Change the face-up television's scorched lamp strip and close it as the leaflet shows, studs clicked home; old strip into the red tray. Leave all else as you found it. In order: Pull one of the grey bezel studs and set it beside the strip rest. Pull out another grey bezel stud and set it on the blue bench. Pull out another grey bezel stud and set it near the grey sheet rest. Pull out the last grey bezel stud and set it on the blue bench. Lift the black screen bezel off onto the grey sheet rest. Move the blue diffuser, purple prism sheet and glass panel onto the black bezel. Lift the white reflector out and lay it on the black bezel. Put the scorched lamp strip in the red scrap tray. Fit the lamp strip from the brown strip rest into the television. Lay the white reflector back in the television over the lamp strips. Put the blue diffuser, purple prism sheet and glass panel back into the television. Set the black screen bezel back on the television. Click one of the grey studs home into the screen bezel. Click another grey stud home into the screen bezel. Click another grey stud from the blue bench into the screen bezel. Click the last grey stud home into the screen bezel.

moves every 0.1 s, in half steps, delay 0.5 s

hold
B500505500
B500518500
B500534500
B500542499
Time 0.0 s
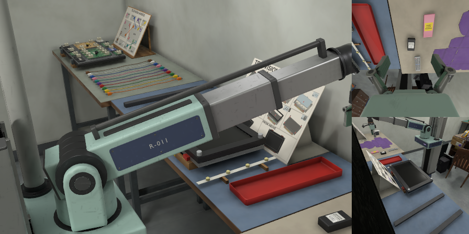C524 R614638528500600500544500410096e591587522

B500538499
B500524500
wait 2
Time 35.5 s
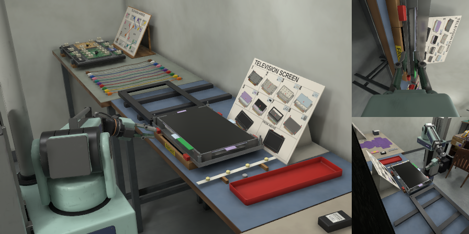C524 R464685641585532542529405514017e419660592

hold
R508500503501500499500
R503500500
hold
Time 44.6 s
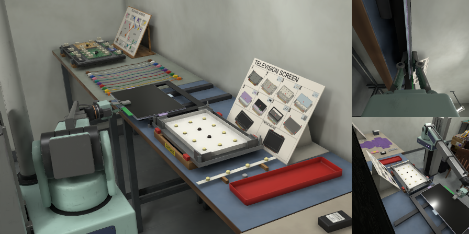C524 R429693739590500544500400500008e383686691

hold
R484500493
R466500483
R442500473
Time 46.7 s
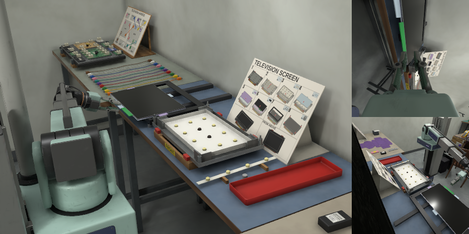C524 R423679705580546539542411520018e386647657

R614498402477500545500
R614498402479500547500
R614498402477500548500
R614498402477500548500
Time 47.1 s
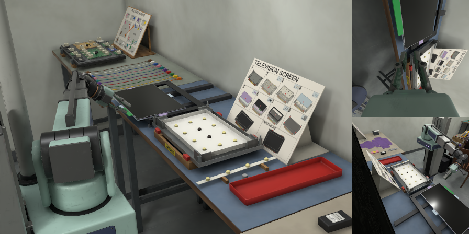C524 R437677690565569532562427530018e407635646

R614498402479500547500
R614498402479500547500
R613496401477500545500
R610498404477500545500
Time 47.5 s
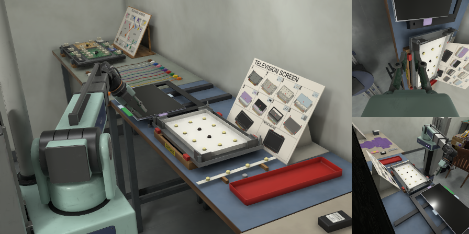C524 R455676675546586522577448538018e431627636

R598514417480500540500
R579536432484500533500
R552562456
R527578476
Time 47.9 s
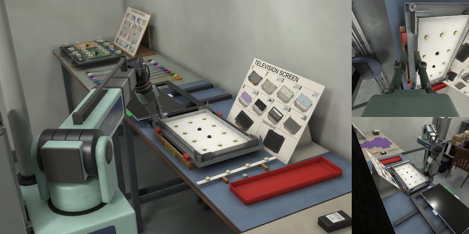C524 R472676660523597512587474542018e457622628

R510570490
R503552497499500501500
R501530499
hold
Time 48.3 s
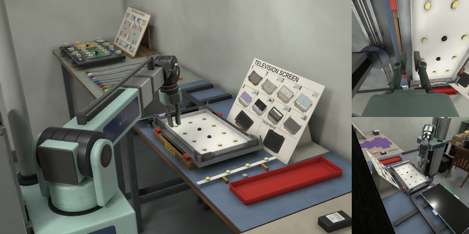C524 R487679648503600502590497544018e478624623

hold
hold
R500500500500500500482
hold
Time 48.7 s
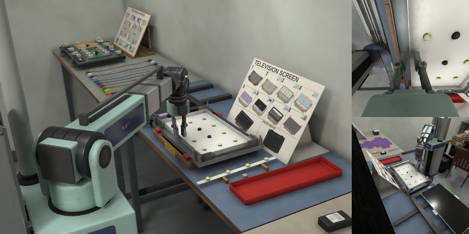C524 R489689646500600500590500544018e480631623

hold
hold
hold
hold
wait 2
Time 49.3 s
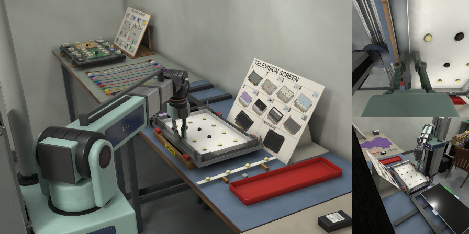C524 R489690646500600500590500544018e480632623

hold
hold
R500490500
R500474500
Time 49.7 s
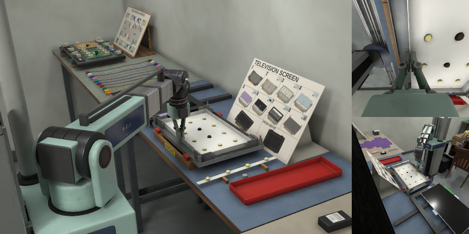C524 R489690646500600500590500544001e480632623

R500440503
R499410507
R489408534
R477424565
R466454602
R458476627
R452490641
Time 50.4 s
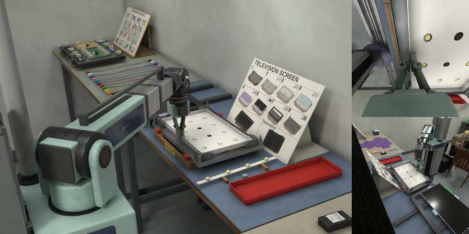C524 R489687646499600500590501544001e480629623

R451496646
R451500649
R451500649
R453500649
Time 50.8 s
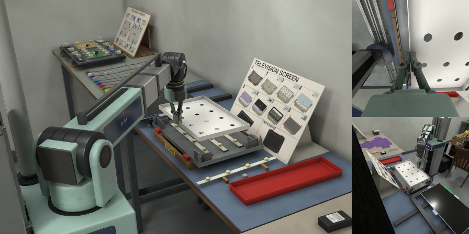C524 R486674656500600500590500544001e477618635

R455500650
R462500651
R469500653
R476500654
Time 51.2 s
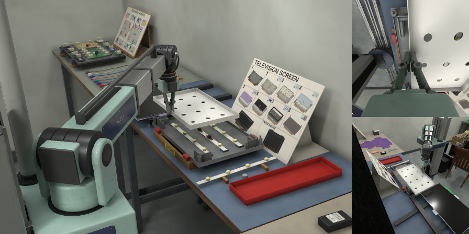C524 R478674678500600499590501544001e471618657

R482500654
R487500654
R490500654
R493502651
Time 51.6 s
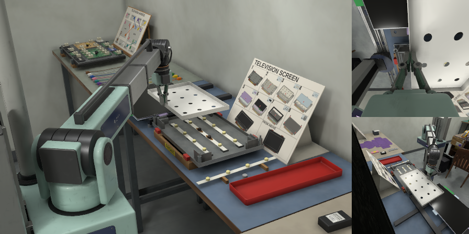C524 R472674701500600499590501544001e466618679

R493506640500500500500
R496520606499500504500
R496534566497500508500
R497542531497500511500
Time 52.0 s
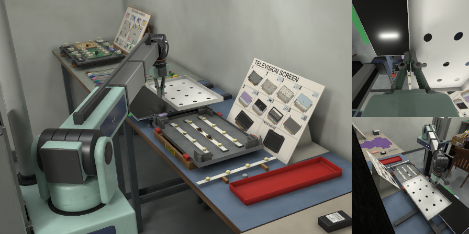C524 R469674724499600499590501544001e464618703

R500540511496502510500
R500528503497502508500
hold
hold
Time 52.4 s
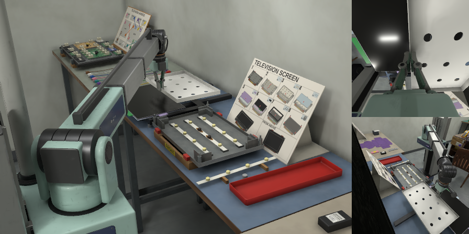C524 R467675745498600499590502544001e464620722

hold
hold
R500504500
R500510500
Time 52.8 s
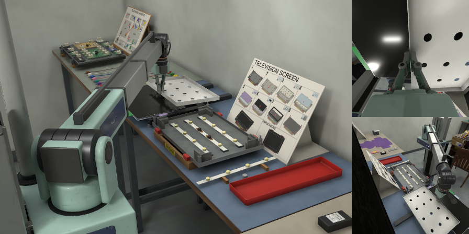C524 R467681747493600497590508543001e467625724

R500518500500498497500
R500522500
R500522500
R500518500
hold
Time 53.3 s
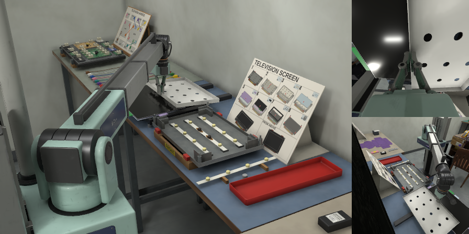C524 R467682747492600496590509543001e467625724

R499506499500500500510
hold
hold
hold
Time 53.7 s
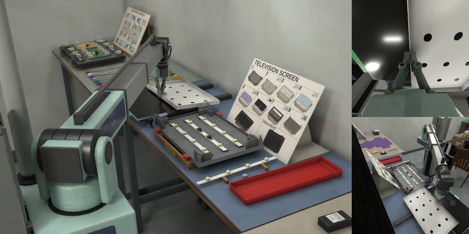C524 R467685747493600496589508544001e467629724

hold
hold
hold
hold
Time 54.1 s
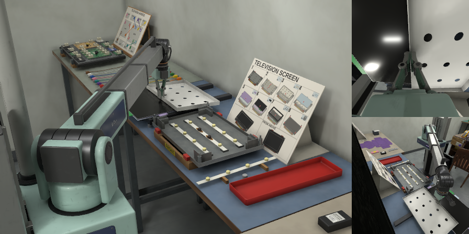C524 R467686747493600497589508544007e467629724

R501472499
R504444493
R517430469
R531436438501500499512
R548460404
R558478380
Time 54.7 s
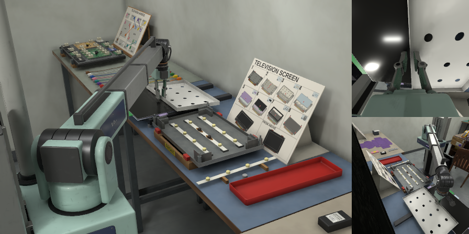C524 R467686747493600496589508544016e467629724

R565492367500500497500
R569498360501500496500
R571500359
R571500356
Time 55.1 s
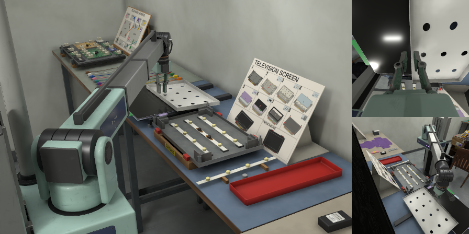C524 R471676740493600497590507544021e470620717

R571500356500500497500
R569500357500500497500
R569500357501500496500
R571500359
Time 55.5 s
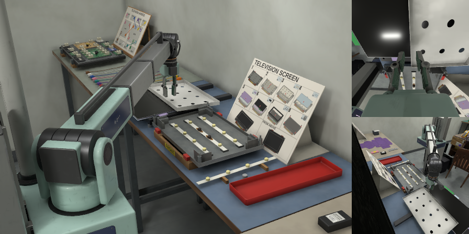C524 R481675719495600498590506544028e478619696

R571500359501500496500
R571500356
R571500356
R569500357500502497500
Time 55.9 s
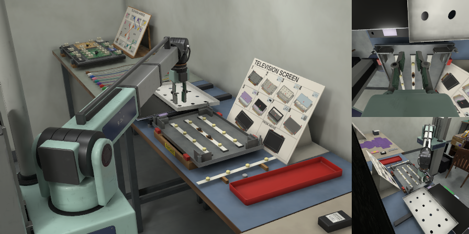C524 R491675700496600498590504544028e484619680

R569502360501500496500
R568506364
R555526385
R542550412500500497500
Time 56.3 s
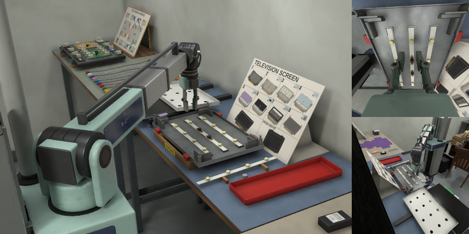C524 R503675676498600499590502544028e495619653

R525576449
R513590473
R504580490
R501558496
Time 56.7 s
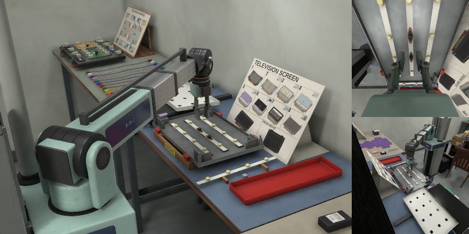C524 R514676655499600500590501544028e502620633

R501532499
R500514500
hold
hold
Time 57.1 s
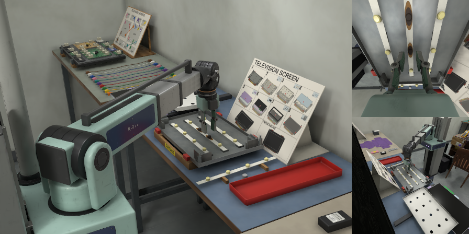C524 R517688649500600500590500544028e504630627

R500502500500500500472
hold
hold
R500500500
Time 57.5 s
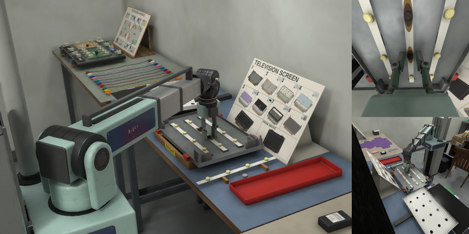C524 R517692648500600500590500544028e504634627

hold
hold
hold
hold
R500488500
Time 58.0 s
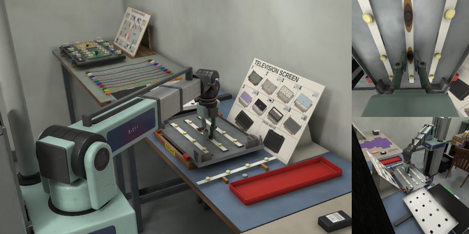C524 R517692648500600500590500544015e504634627

R500470500
R501432499500502500500
R501402493500504500500
R508406472500516500500
R516430448500528500500
R524464425500542500500
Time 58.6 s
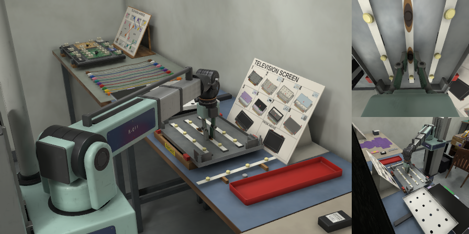C524 R517692648500600500590500544015e504633627

R528484409500548500500
R530494402500552500500
R531498401500554500500
R531500401500556500500
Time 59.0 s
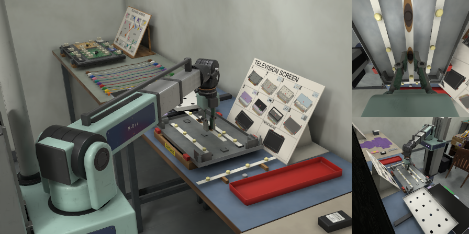C524 R517679647500600500591500540015e505622624

R531500401499556501500
R530500400499556501500
R530500400500554500500
R531500398499554499500
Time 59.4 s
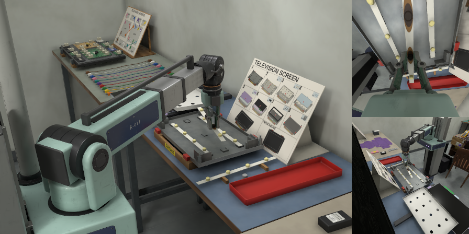C524 R522676633500600500599500517015e508620611

R532500400499554499500
R531500401499554499500
R531500401500556500500
R531500401500556500500
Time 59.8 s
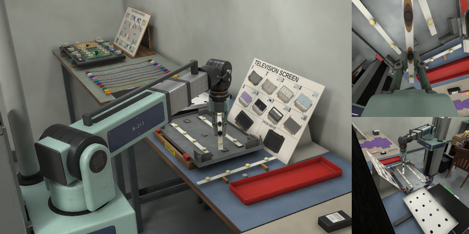C524 R527676618500600500599500487015e512620597

R531500401500556500500
R531500401500554500500
R530500400500554500500
R531500398500554500500
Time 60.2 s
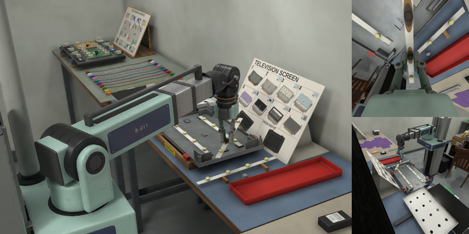C524 R532676603500600500591500459015e515620583

R531500398497554500500
R532500402497554500500
R534504409497552500500
R545514435500542500500
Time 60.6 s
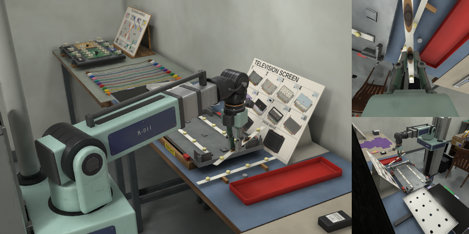C524 R537676588500600500576500434015e518620570

R558528465500528500500
R571542497500516500500
R578552518
R583558530
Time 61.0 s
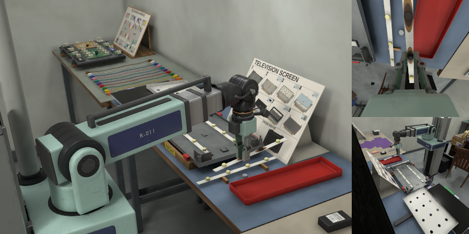C524 R542676573500600500554500416015e521620557

R583558532
R576554531
R564544527
R542530520
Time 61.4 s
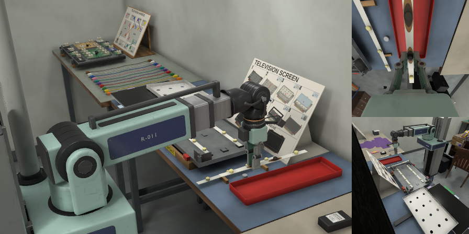C524 R550680567499600500540500408015e530624555

hold
hold
R503502500
hold
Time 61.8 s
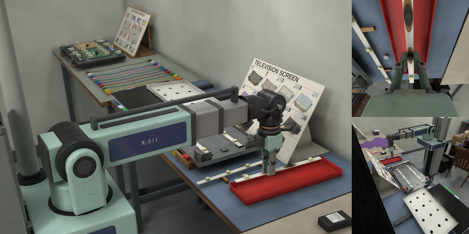C524 R563689572499600500539500408015e542632560

hold
hold
R500514500
R500530500
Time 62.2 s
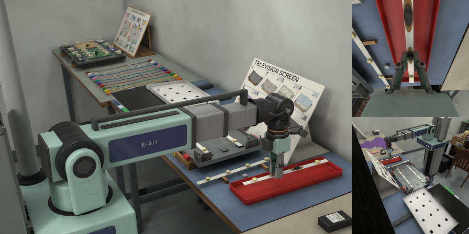C524 R567692574500600500539500408015e545633562

R500542500
R500542500500500497500
R500534500
R500524500
hold
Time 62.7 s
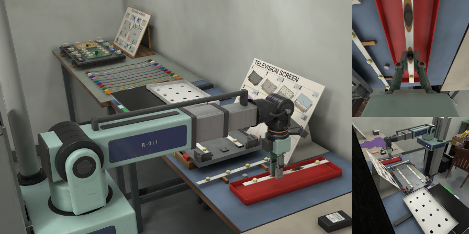C524 R567693574500600500539500408015e545635562

R500506500500500500513
hold
hold
hold
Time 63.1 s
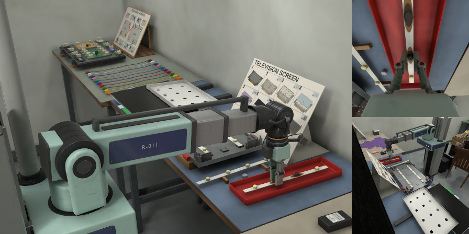C524 R567699574501600500539500408015e545639562

hold
hold
R500474500
R497448503
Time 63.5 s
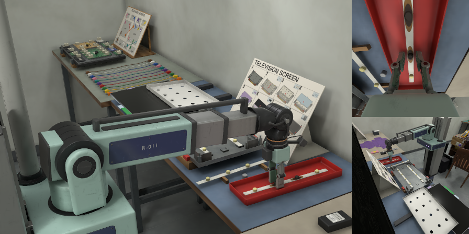C524 R567700574501600500539500408028e545640562

R483426508500498500500
R463422517
R431440533500494500500
R402464547499494501500
R381484557500492500500
R371496561501492501500
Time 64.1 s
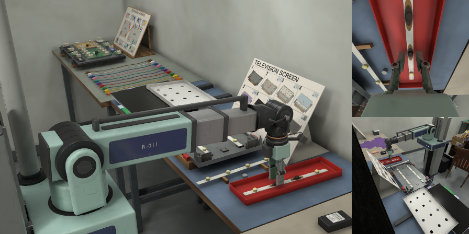C524 R566694574501600500539500408028e544635562

R367500562501492501500
R371502561501492501500
R397514550
R426526534
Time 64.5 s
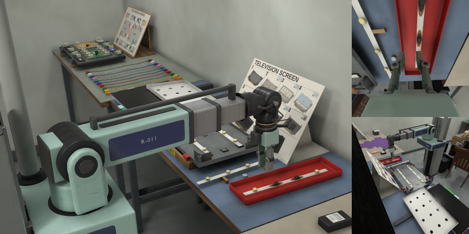C524 R554686580501600500542499409028e533629566

R459526518500498503500
R482518510
R493508504500498500500
hold
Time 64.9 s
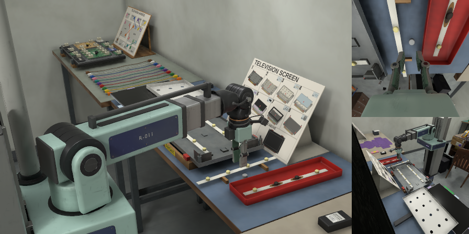C524 R534687589501600500546500411028e515629573

hold
hold
R500524500
R500544500
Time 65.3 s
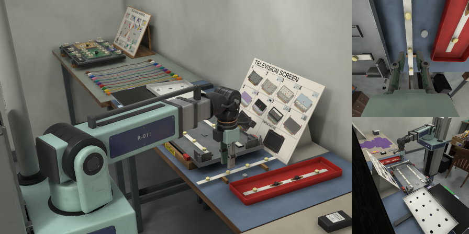C524 R529690591500600500547500412028e511632574

R501552501
R501542501
R500526500
hold
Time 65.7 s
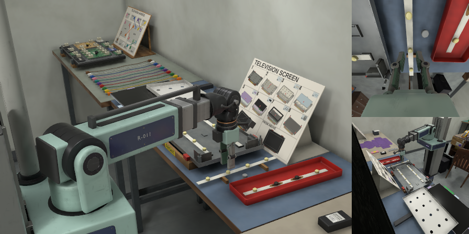C524 R529691591500600500547500412028e511632574

hold
hold
R501500499501500501472
hold
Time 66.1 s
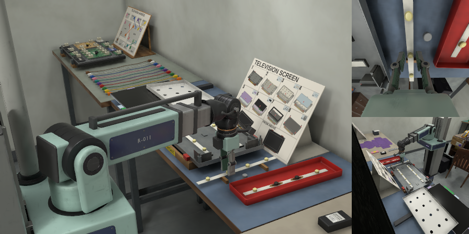C524 R529698591500600500547500412028e511638575

hold
R500500500
hold
hold
hold
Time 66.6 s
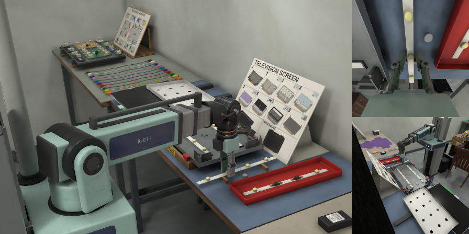C524 R529698591500600500547500412028e511638574

hold
R500488500
R500470500
R500430500
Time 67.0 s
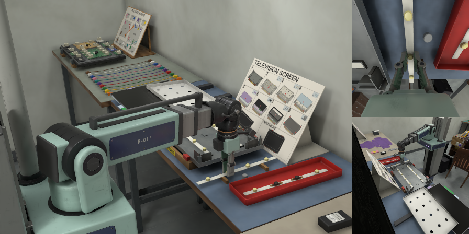C524 R529698591500600501547501412015e511638574

R500394503500498500500
R499382510500492500500
R496390518500484500500
R492426537499472501500
R489458554499460501500
R486484565500452500500
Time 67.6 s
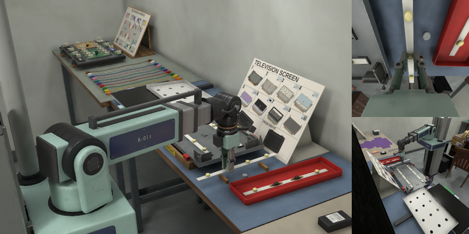C524 R529690591500600501547501412015e511632574

R486496571500448500500
R486498571500446500500
R484500572500444500500
R484500572500444500500
